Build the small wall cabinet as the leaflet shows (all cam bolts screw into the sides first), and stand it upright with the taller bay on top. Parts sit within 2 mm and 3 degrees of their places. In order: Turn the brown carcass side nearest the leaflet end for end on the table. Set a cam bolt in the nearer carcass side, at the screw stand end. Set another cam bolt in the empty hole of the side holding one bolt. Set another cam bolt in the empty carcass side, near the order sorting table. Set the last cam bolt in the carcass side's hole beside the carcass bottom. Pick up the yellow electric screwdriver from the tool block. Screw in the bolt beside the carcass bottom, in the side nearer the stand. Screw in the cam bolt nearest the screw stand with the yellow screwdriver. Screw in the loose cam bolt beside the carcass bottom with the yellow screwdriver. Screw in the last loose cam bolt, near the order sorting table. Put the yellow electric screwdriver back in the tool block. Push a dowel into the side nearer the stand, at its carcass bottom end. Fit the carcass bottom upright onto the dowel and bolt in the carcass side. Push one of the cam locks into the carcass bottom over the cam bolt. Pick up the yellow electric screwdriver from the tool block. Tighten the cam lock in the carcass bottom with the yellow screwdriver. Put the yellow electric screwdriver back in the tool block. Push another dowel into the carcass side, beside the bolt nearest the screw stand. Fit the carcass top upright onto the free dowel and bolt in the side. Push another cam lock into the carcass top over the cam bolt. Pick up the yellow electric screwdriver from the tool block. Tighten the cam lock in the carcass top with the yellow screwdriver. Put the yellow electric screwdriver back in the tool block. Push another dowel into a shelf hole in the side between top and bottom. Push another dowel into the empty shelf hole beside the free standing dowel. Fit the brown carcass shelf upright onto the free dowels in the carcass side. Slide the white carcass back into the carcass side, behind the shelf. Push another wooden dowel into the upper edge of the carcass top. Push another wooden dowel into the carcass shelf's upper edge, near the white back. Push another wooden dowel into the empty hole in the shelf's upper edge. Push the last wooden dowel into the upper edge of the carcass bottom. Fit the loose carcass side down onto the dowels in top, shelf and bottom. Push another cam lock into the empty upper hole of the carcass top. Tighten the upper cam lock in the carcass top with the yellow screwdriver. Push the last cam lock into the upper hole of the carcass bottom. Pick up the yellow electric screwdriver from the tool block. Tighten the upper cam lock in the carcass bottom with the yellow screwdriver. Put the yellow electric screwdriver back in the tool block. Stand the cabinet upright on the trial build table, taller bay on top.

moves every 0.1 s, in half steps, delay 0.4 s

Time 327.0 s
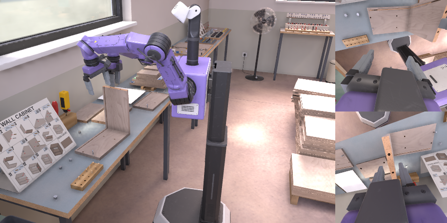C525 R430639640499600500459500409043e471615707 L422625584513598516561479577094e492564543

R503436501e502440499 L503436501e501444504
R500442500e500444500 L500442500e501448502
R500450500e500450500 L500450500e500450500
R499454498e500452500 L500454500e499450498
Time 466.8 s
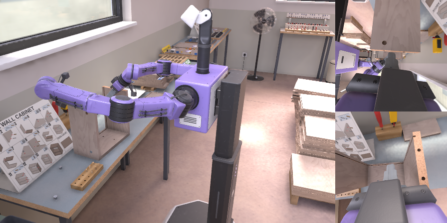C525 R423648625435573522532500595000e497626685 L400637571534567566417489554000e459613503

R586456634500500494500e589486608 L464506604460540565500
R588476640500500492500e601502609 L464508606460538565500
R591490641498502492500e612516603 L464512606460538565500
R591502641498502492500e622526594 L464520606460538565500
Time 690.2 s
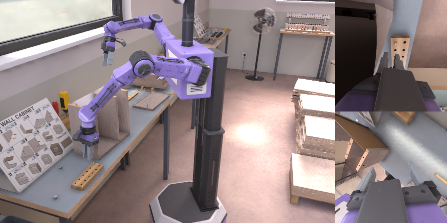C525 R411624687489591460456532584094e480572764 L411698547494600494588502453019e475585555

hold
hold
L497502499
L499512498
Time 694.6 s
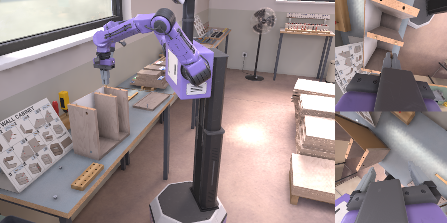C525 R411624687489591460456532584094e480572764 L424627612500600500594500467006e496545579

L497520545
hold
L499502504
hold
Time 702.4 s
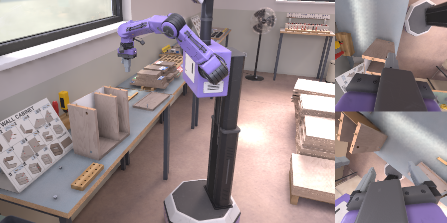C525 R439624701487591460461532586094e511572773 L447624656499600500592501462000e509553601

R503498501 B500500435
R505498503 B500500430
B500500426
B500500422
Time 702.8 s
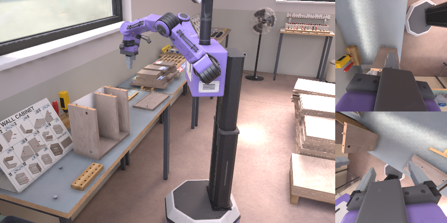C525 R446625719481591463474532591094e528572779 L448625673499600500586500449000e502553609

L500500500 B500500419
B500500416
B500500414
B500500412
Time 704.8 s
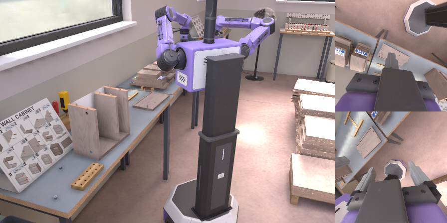C525 R574624790458591502572532562094e663573742 L533624770499600500490500401000e497553694

B500500473
B500500480
R496500501 L496500501 B500500488
B500500495
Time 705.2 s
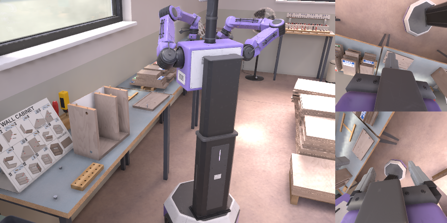C525 R591624788459591507579532552094e674573727 L548624773499600501477500403000e503553703

hold
hold
hold
hold
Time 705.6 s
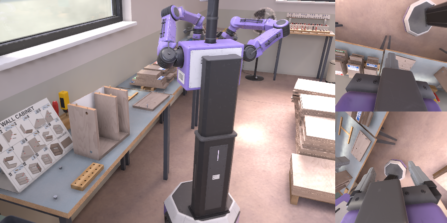C525 R598624786459591509582532548094e678573720 L554624774499600501472500404000e506553707

L478520496500500500540
L450544493500502500540
L419572488500504500540
L402586487500504500540
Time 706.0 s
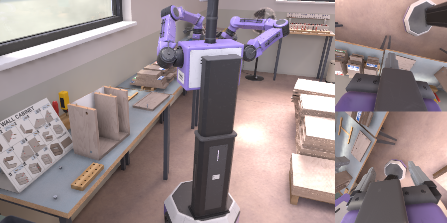C525 R598624787459591509582532548094e678573720 L554624774499600501472500404000e506553707

L392594484500504500540
L390596484500504500540
L390598482500504500540e433516500
L390598482500504500537e437520501
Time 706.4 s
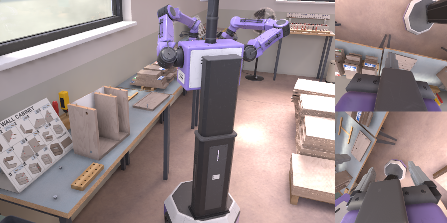C525 R598624787459591509582532548094e678573720 L545633772499600501470501405000e500553707

L388598483498504501500e440526504
L388598483498504501500e440532504
L388598485500506500500e443536505
L390598484
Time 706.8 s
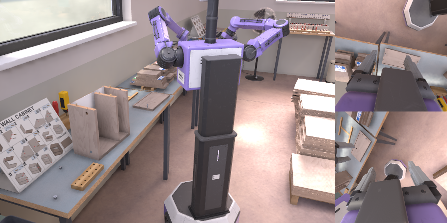C525 R598624787459591509582532548094e678573720 L526650770500600501468501405089e487555707

L390598484500504500500
L390598482500504500500
L388598483501504502500
L388598483501504502500
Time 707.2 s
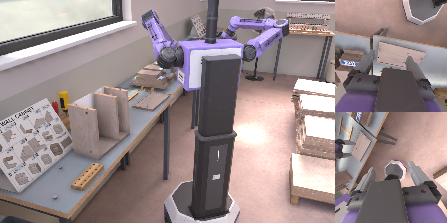C525 R597624787459591509582532548094e678573720 L506667767500600500465500406089e476560708

L395594485501504502500
L403586485500504500500
L421570487500504500500
L438552490
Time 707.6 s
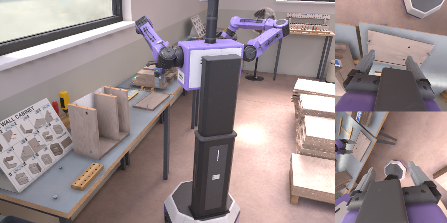C525 R598624787459591509582532548094e678573720 L487684764500600500463500407089e466569708

L465530496
L485512498
hold
hold
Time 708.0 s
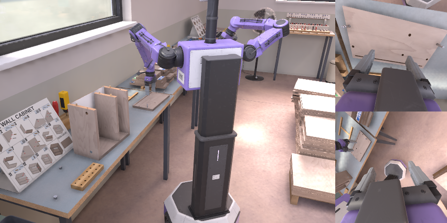C525 R597624787459591509582532548094e678573720 L471699761500600500461500408089e458579708

hold
hold
hold
hold
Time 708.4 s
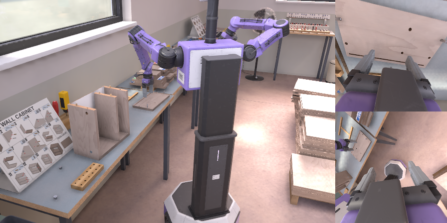C525 R598624787459591509582532548094e678573720 L468702761500600500460500408089e456583708

L501498502
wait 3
L500520500
L500538500e509522516
L502548499
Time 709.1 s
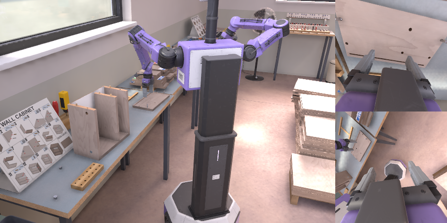C525 R598624787459591509582532548094e678573720 L468701761500600500460500408089e456582708

L501542502
L500534500
L500526500
L499516498
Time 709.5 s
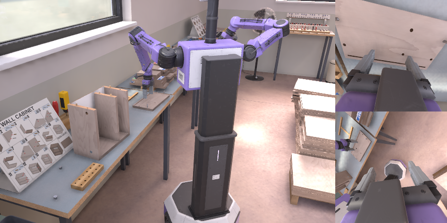C525 R597624786459591509582532548094e678573720 L468706761500600500460500408089e457586710

hold
hold
hold
L499512498
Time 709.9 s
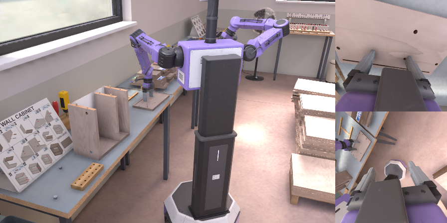C525 R598624786459591509582532548094e678573720 L468710761500600500460500408089e458589711

hold
L513512494
L536514487500496500500
L559514479500494500500
L571514471500494500500
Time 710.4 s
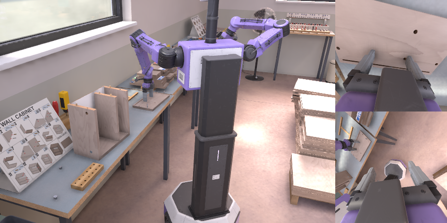C525 R598624786459591509582532548094e678573720 L468710761500600500460500408089e458589711

L571514473500494500500
L569514474500494500500
L567514475500494500500
L567514475500494500500
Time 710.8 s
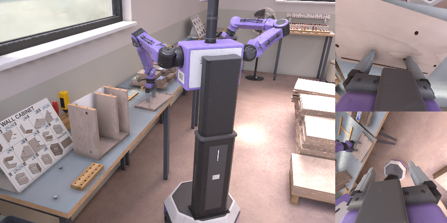C525 R598624786459591509582532548094e678573720 L474710759500600500462500407089e460587713

L550514480
L530514488
hold
L503514497499500498500
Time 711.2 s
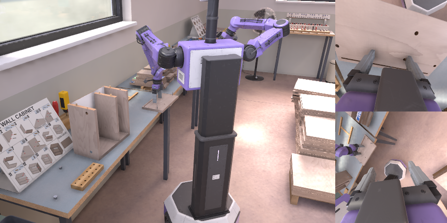C525 R598624786459591509582532548094e678573720 L486710755500600500466500406089e466584716

hold
hold
hold
R476526489497504509460e513534507 L501490497
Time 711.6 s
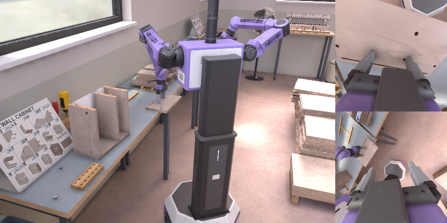C525 R598624786459591509582532548094e678573720 L491710754500600500467500406089e471582718

R450554476496508520460e523568514 L499466498
R425586461494514533464e530598516 L496440499
R411600450492518540500e525590513 L493424498
R402608443491520545500 L486414494
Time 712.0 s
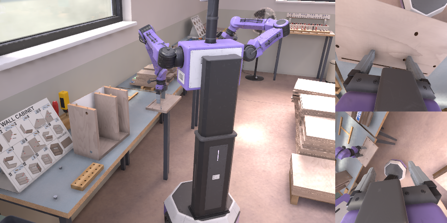C525 R598624786459591509582532548094e678573720 L491710754500600500467500406089e470583718

R397610440492520547500 L474402491
R396612443492520547500 L462384491
R398612444492520547500 L457374489e465424415
R406604448490520543500 L456374487
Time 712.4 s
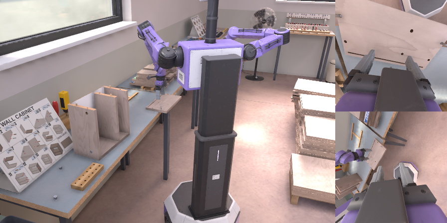C525 R585639780444582509578549539047e682585723 L491700753500600500467500406089e469576714

R415594449492516540500e399460605 L460382487
R417590451492516540500 L460384487
R413598452492518542500 L457378489
R408608449491520545500e381610602 L454368487
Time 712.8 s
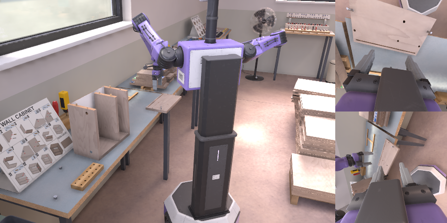C525 R567659770425565513566570527047e679589729 L484680752500600501467501405089e463564702

R405612446491520545500 L452362486
R407614443491520545500 L455362485
R407612443491522545500 L456368487e507470429
R407610445491522545500 L460384487
